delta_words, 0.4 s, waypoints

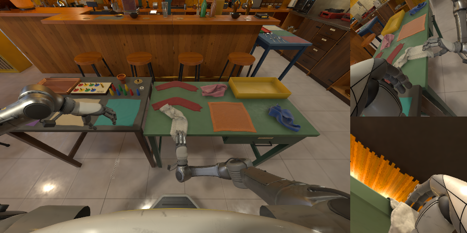R 21 675 396, -5 9 99, -1 -100 9, 60, tips 12 12 134, 25 88 135, 6 88 135, -12 88 131. L -341 457 330, 0 100 0, -87 0 -50, 69, tips 12 -8 134, 25 -94 135, 7 -93 135, -11 -94 131. Base. Head 0 50. Camera 1457, 0 77 64, 100 0 0

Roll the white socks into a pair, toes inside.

R left 1 up 6 near 11 tipaway 0 close 14t501506500i500492500m500492500r500493500 L right 0 open 1t500500500i500500500m500500500r500500500 B500500500
